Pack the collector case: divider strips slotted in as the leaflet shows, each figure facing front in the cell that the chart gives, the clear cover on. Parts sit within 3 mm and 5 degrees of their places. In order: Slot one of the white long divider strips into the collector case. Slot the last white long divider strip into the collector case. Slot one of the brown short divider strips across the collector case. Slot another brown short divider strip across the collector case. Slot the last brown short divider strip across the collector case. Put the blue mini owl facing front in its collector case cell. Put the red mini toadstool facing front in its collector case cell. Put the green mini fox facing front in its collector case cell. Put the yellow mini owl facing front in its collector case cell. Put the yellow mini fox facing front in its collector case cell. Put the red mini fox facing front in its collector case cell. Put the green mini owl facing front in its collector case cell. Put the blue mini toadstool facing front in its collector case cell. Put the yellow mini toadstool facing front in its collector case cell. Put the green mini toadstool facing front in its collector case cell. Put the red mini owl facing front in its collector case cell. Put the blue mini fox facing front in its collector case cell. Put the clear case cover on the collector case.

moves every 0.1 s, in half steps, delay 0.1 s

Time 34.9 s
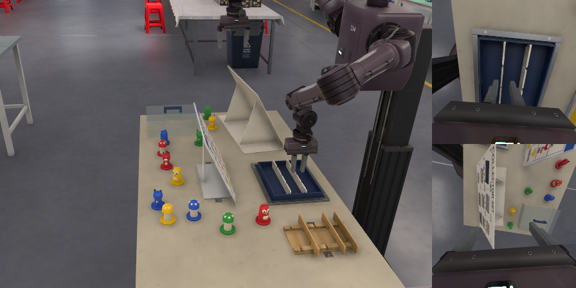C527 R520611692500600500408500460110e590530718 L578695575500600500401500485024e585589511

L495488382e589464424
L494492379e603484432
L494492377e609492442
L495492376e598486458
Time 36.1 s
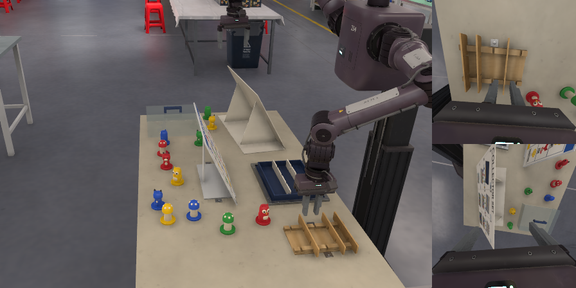C527 R520611691500600500408500460110e590530718 L574689503500600501401500485024e634579486

hold
L502498501
hold
hold
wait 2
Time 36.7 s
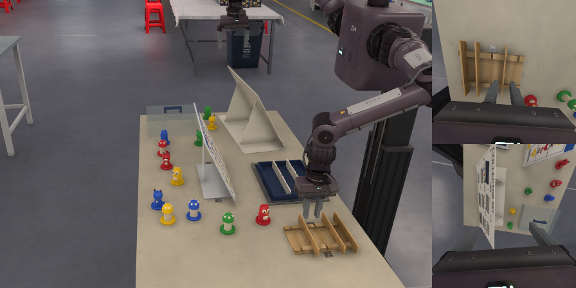C527 R520611691500600500408500460110e590530718 L574689500500600500401500485024e635579486

L503498505
hold
L501498502
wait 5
L502502501
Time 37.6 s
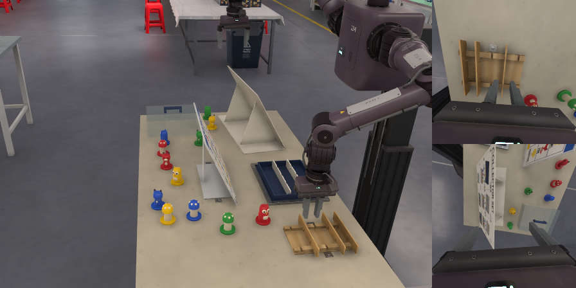C527 R520611691500600500408500460110e590530718 L574689500500600500401500485024e634579486

L502508501
L504524501
L501540502
L502554501
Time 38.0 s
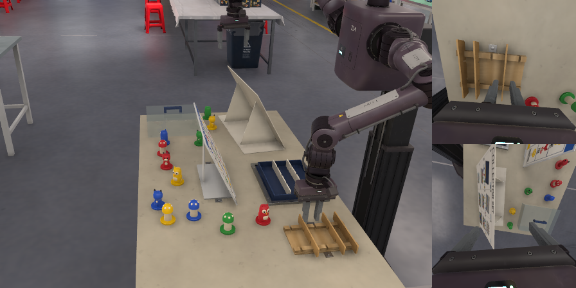C527 R520611691500600500408500460110e590530718 L574693500500600500401500485024e633579486

L502562501499500502476
L502554501
L502538501
L501522502
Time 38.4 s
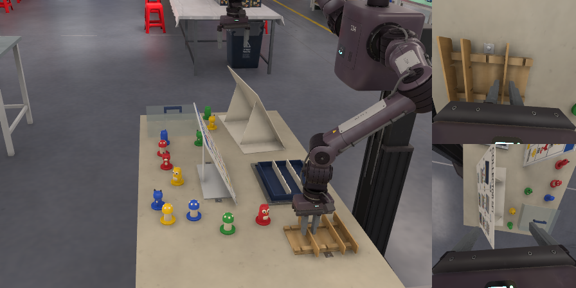C527 R520611691500600500408500460110e590530718 L574706500500600500401500485013e626582487

L503510503
hold
hold
hold
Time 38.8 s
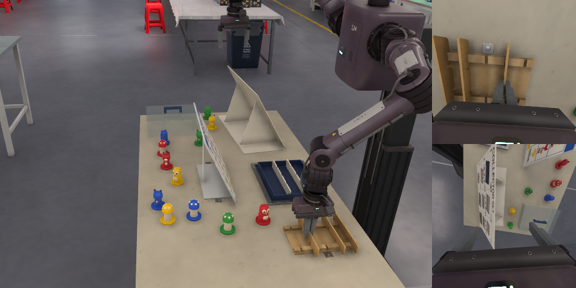C527 R520611692500600500408500460110e590530718 L574707500499600500401499485003e625583487

L504502501
L503496503500502500500
L503480505500508500500
L503462511500516500500
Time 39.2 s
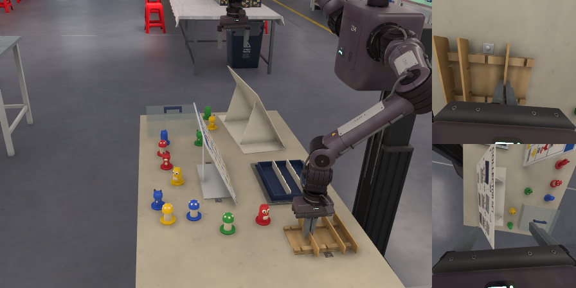C527 R520611691500600500408500460110e590530718 L574706501500600500401500487003e625583487

L501450532500530500500
L501446552500544500500
L502454578498554499500
L502466601498562499500
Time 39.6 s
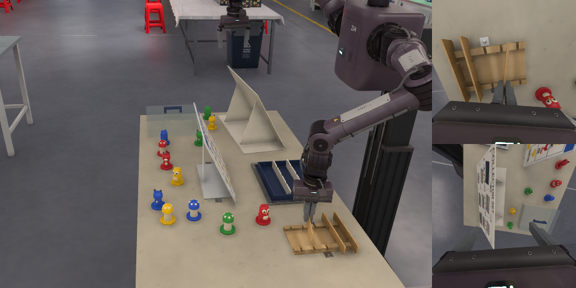C527 R520611691500600500408500460110e590530718 L574696509500600500401500513003e629581487

L501476617501566498500e443498510
L503482626501568498500e421500521
L502484630500570500500e408502529
L504484628500570500500
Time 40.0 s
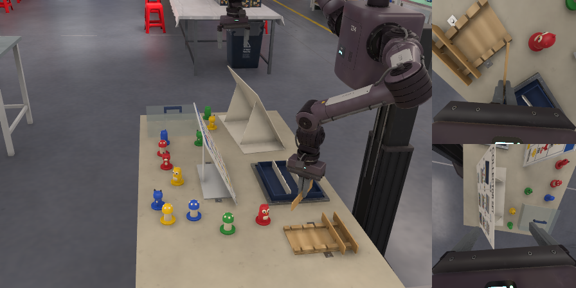C527 R520611691500600500408500460110e590530718 L574691535500600499421501561003e618581489

L504488620500568500500
L505498610501564498500
L503510590501556498500
L501522567502550501500
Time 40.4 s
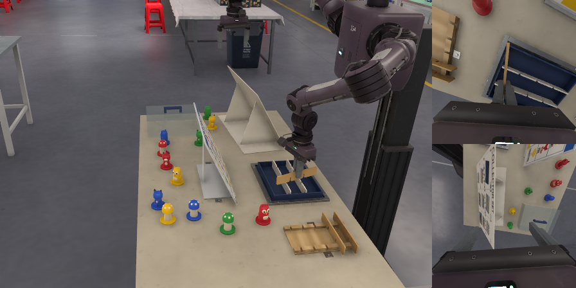C527 R520611692500600500408500460110e590531718 L574690561501600499461501592003e597583499

L503528540502536501500e461510534
L503528518500524500500e474508526
L503518505500512500500
L502508501
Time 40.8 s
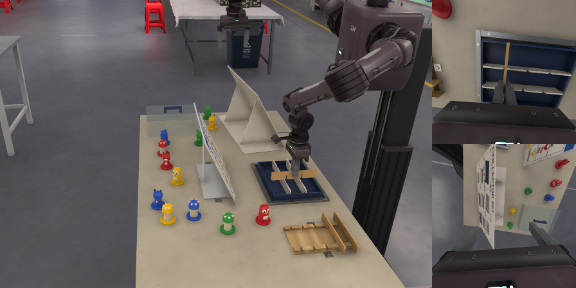C527 R520611692500600500408500460110e590530718 L574696569501600499485501599003e586586508

L501502498
hold
L502500499
hold
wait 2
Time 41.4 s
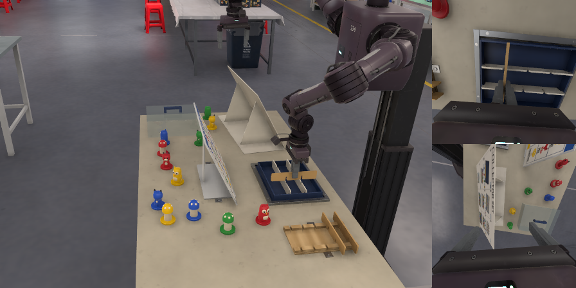C527 R520611692500600500408500460110e590530718 L574697569501600499485501599003e586586509

hold
L501498496
hold
hold
L502500499
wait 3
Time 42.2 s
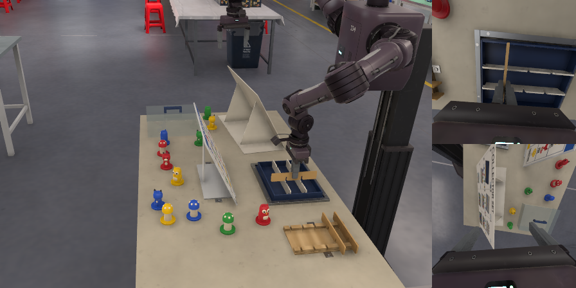C527 R520611692500600500408500460110e590530718 L574697569501600499485501599003e587586508

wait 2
L502502501
L502504501
L504510499501500502500
L504516499
L502522499
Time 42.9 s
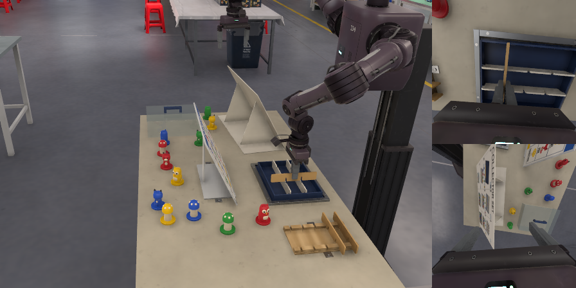C527 R520611692500600500408500460110e590530718 L574698569500600499485501599003e587587508

L502524499
L502526501
L502524501
L502520501
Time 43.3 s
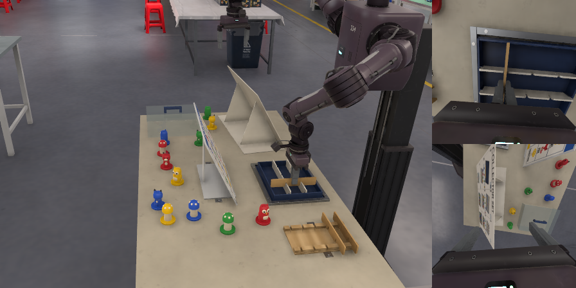C527 R520611692500600500408500460110e590530718 L574704569500600500485500599003e586590509

L502518499
L502512499
hold
L502504499
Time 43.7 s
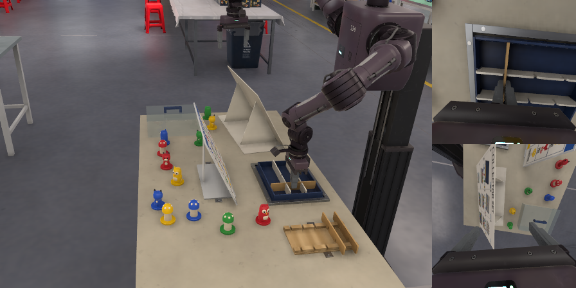C527 R520611692500600500408500460110e590530718 L574707569500600500485500599003e586592510

hold
hold
L501500498
hold
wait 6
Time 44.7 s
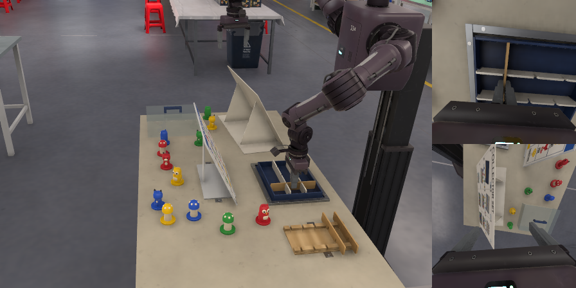C527 R520611692500600500408500460110e590530718 L574707569500600500485500599003e586592510

L502500499500500500517
hold
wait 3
L502498501
hold
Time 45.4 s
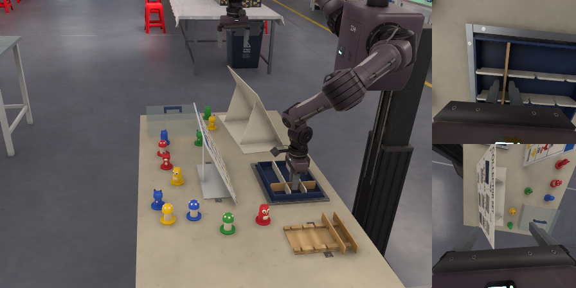C527 R520611692500600500408500460110e590530718 L574707568500600500485500599020e586592510

hold
L502494501
L502478499502496501500
L504464495500490500504
L507452483500480500500
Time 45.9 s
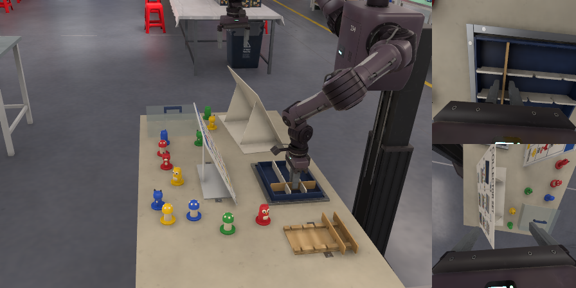C527 R520611692500600500408500460110e590530718 L574705569500600500484500599020e587591509

L510448467499466502500
L518454445500452500500
L524464426500440500500
L530478405500434500500
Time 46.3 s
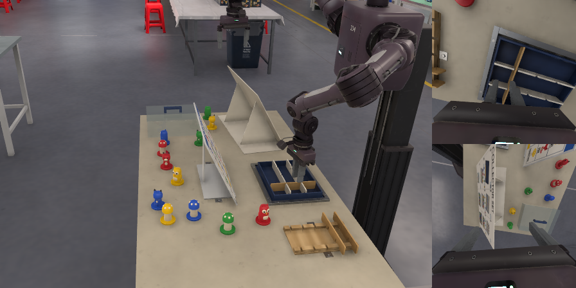C527 R520611692500600500408500460110e590530718 L576695561500600500460500592024e596586500

L532488391500430500500
L536490385500428500500
L536492384500428500500
L536492384500428500500
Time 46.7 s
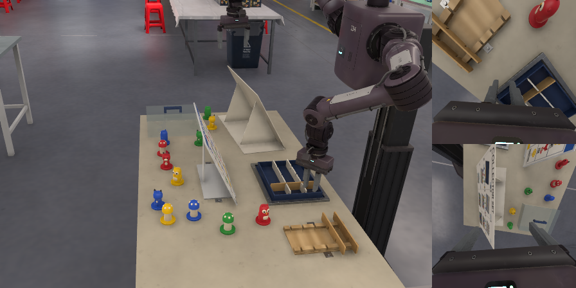C527 R520611691500600500408500460110e590530718 L583691538499600500418499558024e622582488

L533492387498430499500
L530492398498438499500
L527494414500446500500
L521496437500460500500e543498509
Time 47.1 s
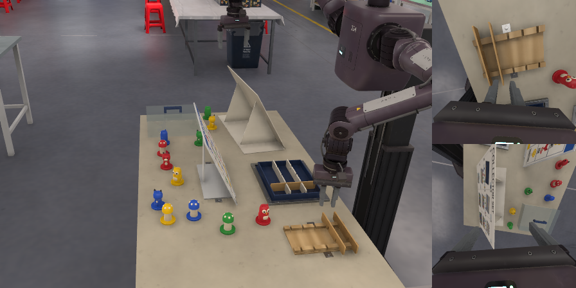C527 R520611691500600500408500461110e590530718 L591689513500600500400500509024e647579486

L514496460498474499500e524504505
L506496479498486499500
hold
L502498501500500500500
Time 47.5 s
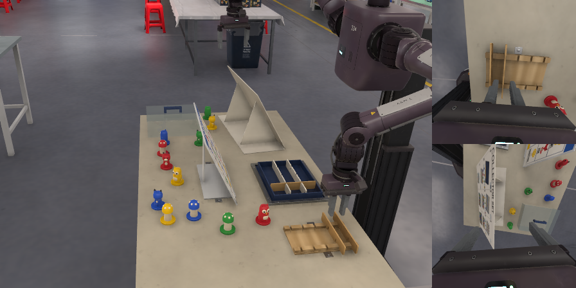C527 R520611691500600500408500460110e590530718 L594689503500600500401500486024e654578487

hold
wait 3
L501500502
hold
L501498502
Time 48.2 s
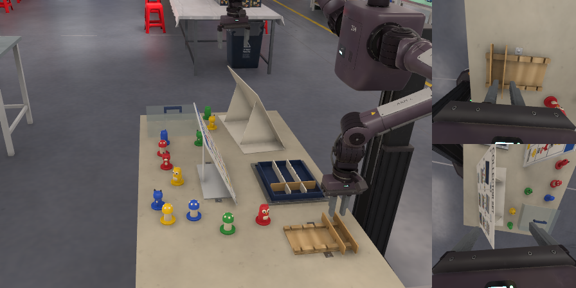C527 R520611691500600500408500460110e590530718 L594689503500600500401500486024e654578487

hold
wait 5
L501504502
L501510502
L502524501
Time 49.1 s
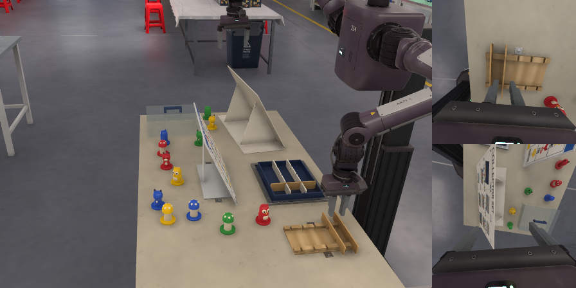C527 R520611691500600500408500460110e590530718 L594689503500600500401500486024e654578487

L502540501
L502556501
L502562501500498500476
L502554501
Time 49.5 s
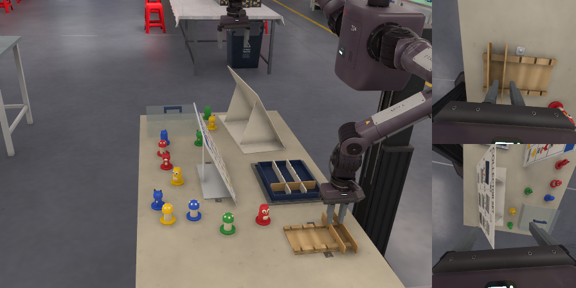C527 R520611691500600500408500460110e590530718 L593698503500600500401500486024e647579486

L502540501
L501522502
L503508503
hold
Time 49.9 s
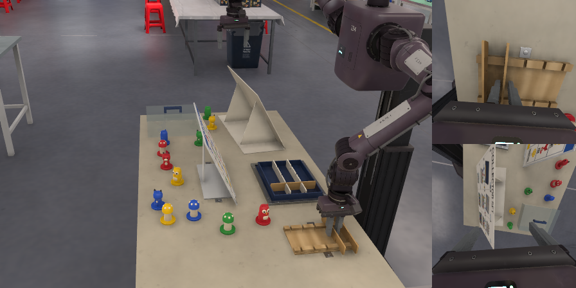C527 R520611691500600500408500460110e590530718 L593708503500600500401500485009e639581486

hold
hold
hold
hold
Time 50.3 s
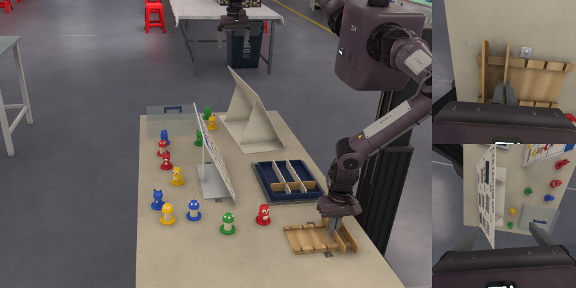C527 R520611691500600500408500460110e590530718 L594708503500600500401500485003e639581486

hold
L502496501
L501488502500502500500
L500474506500506500500
L499462512500514500500
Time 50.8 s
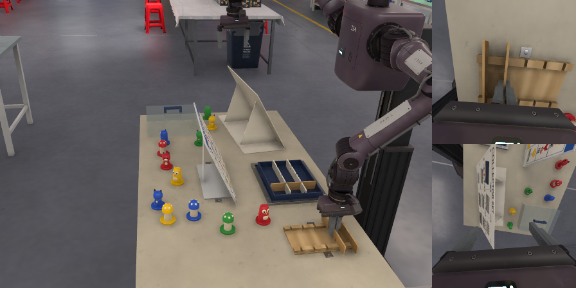C527 R520611691500600500408500460110e590530718 L594707503500600500401500485003e640581486

L494454527499526502500
L490450549500536500500
L482458576500546500500
L476470597500552500500
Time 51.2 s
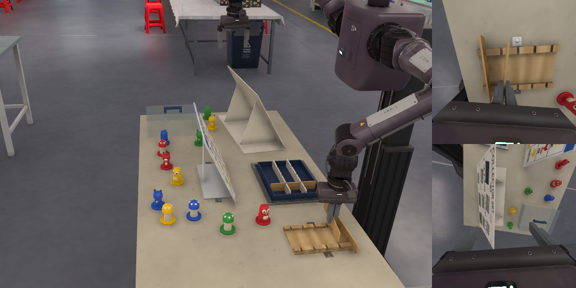C527 R520611691500600500408500460110e590530718 L592697509500600500400500504003e644579486

L471478612500556500500
L471484621500558500500e399522512
L471486627500560500500
L471486627502560499500
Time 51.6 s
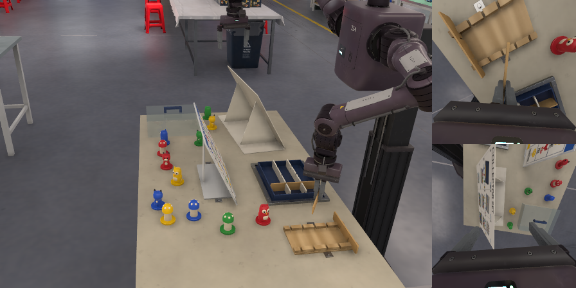C527 R520611691500600500408500460110e590531718 L585692533500600500411500545003e628582487

L470486624502560501500
L470488623500558500500
L472492617500556500500e380516583
L473498607500556500500e398512585
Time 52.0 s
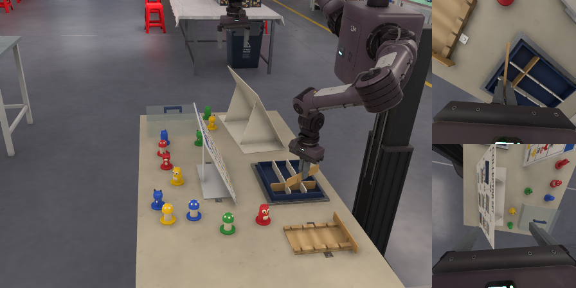C527 R520611691500600500408500460110e590531718 L578690561500600500441500581003e600588498

L479512586502550501500e426512574
L487524565502542501500e449516560
L493528538502532501500e471518542
L497526516500520500500
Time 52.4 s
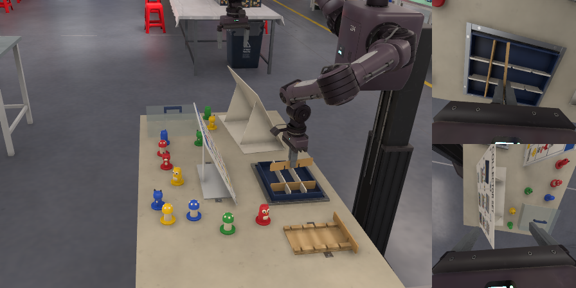C527 R520611692500600500408500460110e590530718 L573692581501600500476500597003e582591514

L501518504501510502500
L502510501
L501502498500500500500
L501500498
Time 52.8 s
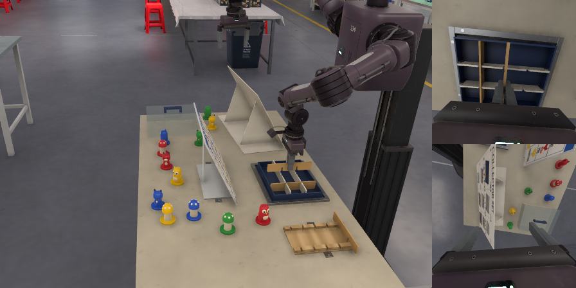C527 R520611692500600500408500460110e590531718 L572697583500600501486499599003e580593517

hold
hold
hold
hold
L503498497
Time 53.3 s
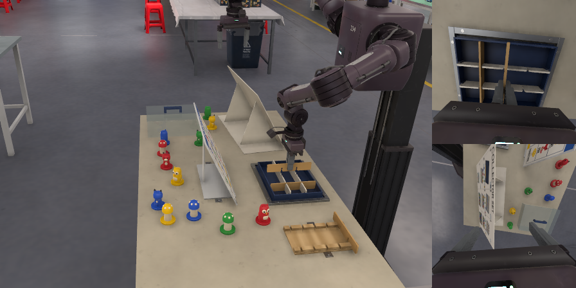C527 R520611692500600500408500460110e590531718 L572697583500600500485500599003e580593518

L504498495
hold
hold
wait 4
L502502501
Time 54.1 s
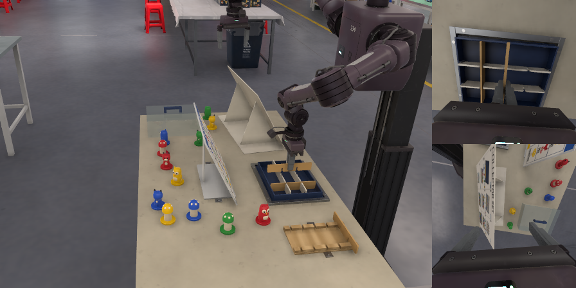C527 R520611692500600500408500460110e590531718 L572697583500600500485500599003e580593517

L500506500
L501512498
L502518499
L504524501499500502500
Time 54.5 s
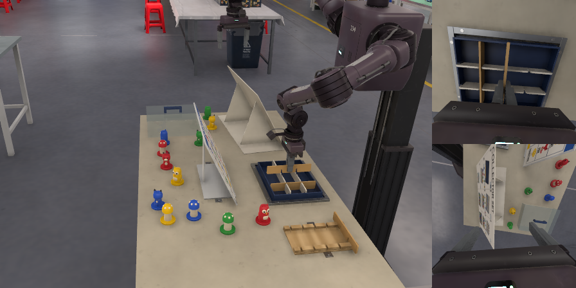C527 R520611692500600500408500460110e590531718 L572699583500600500485500599003e580594518

L502526499
L502526499
L502526501
L502524499
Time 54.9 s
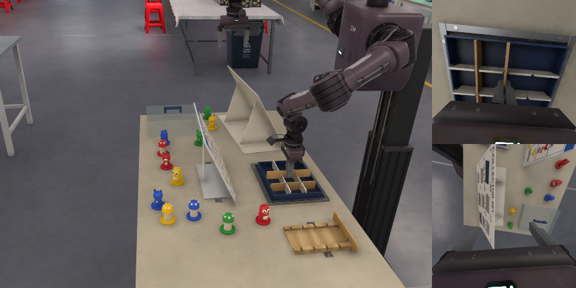C527 R520611692500600500408500460110e590531718 L572705583500600500485500599003e580597519

L501518498
L502512499
L502506499
hold
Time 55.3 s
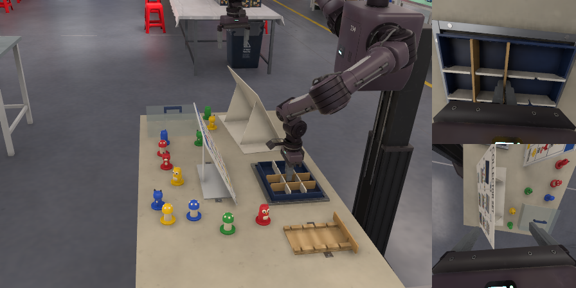C527 R520611692500600500408500460110e590531718 L572708583500600500485500599003e581599520

hold
hold
L501500498
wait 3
L502500499500500500517
hold
hold
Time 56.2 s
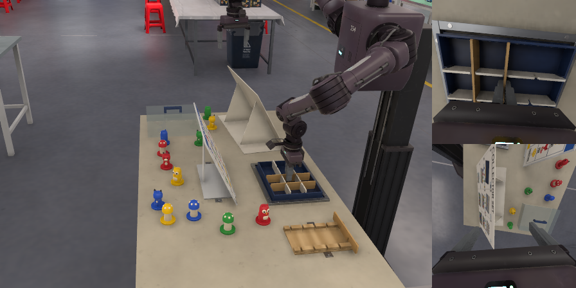C527 R520611692500600500408500460110e590531718 L572708583500600500486500599003e581599520

hold
hold
hold
hold
L502496501
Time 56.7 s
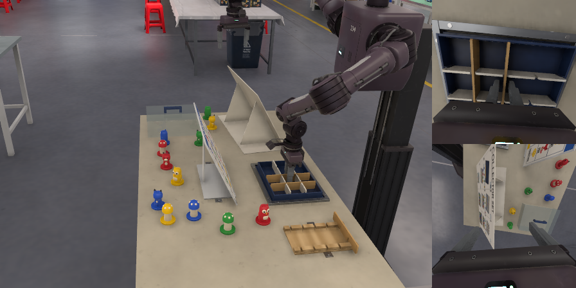C527 R520611692500600500408500460110e590531718 L572708583500600500486500599020e581599520

L502490499500498500500
L503476497500496500500
L505460491500490500504
L510450480500480500500
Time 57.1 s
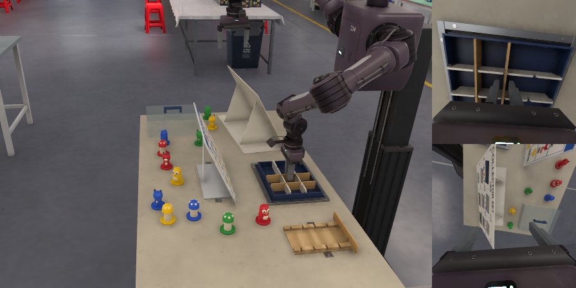C527 R520611692500600500408500460110e590531718 L572705583500600500483500599020e581598519

L517448463500468500500
L526456441500456500500
L532466420500448500500
L539480401500444500500
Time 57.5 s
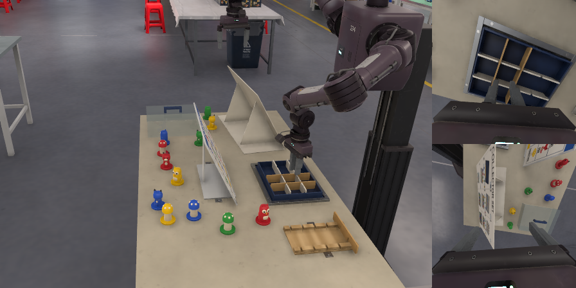C527 R520611692500600500408500460110e590531718 L576694573500600500456500590024e587593509

L545488390500442500500e609470420
L548492385501440498500e623466430
L548492387500438500500
L548494385500438500500
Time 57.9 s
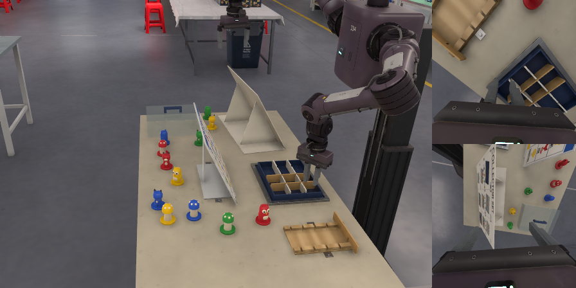C527 R520611691500600500408500460110e590530718 L586691548500600500421500561024e612586492

L548492385500440500500
L546492384500440500500
L545492390498442499500
L541492402498448499500e590480512
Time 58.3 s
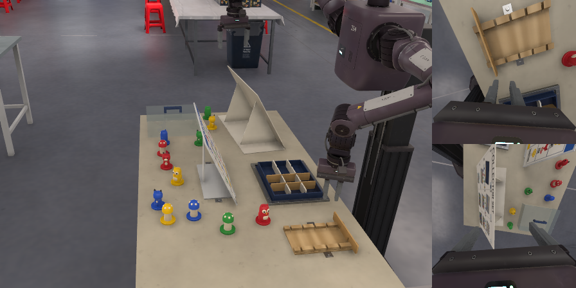C527 R520611691500600500408500461110e590530718 L596690522500600501402500518024e644579486

L534494418500456500500e569488512
L524496440500468500500e545492511
L516496461498480499500e521496506
L510498480498490499500e508500500
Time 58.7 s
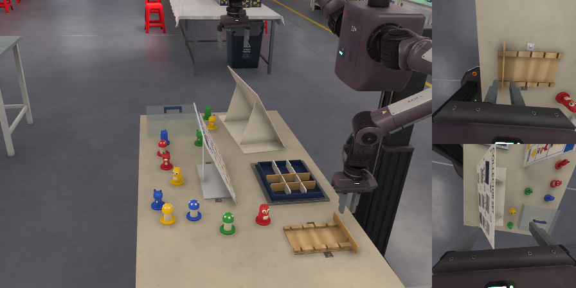C527 R520611691500600500408500460110e590531718 L603689506500600500401500488024e660575489

L506498493
L502498501500500500500
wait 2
L502498501
hold
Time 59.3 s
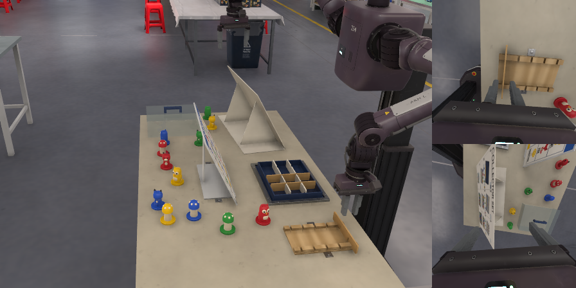C527 R520611691500600500408500460110e590530718 L604689504500600500401500486024e662575489

hold
L501498502
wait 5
L501504502
L501510502
L502524501
L502542501
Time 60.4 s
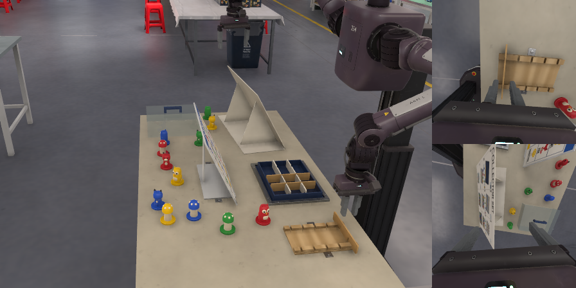C527 R520611691500600500408500460110e590530718 L603690505500600500401500486024e661575489

L501556502
L501562502500500500476
L502554501
L502540501
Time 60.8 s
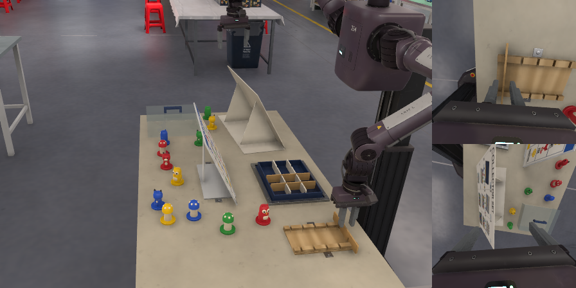C527 R520611691500600500408500460110e590531718 L603702505500600500401500486024e652577487

L502522501
L503508503
hold
hold
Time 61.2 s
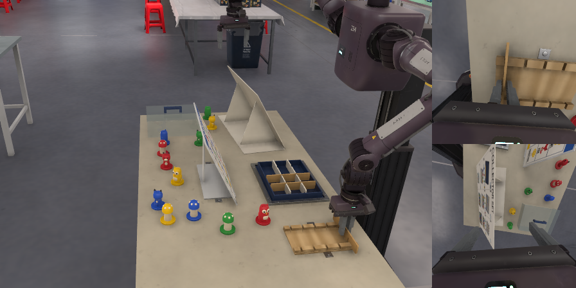C527 R520611691500600500408500460110e590530718 L603708505500600500401500486004e647579486

hold
hold
hold
L500494500
L500488500
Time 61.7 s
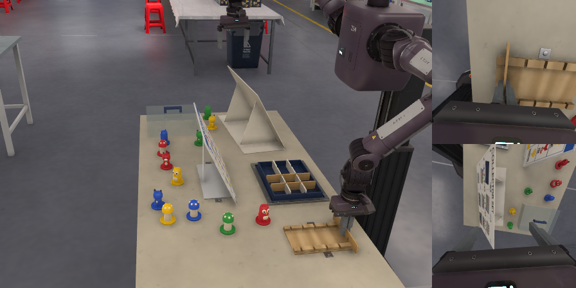C527 R520611691500600500408500460110e590530718 L604708505500600500401500486003e647579486

L499474504500504500500
L493460510500512500500
L476452524499522502500
L465452542500532500500
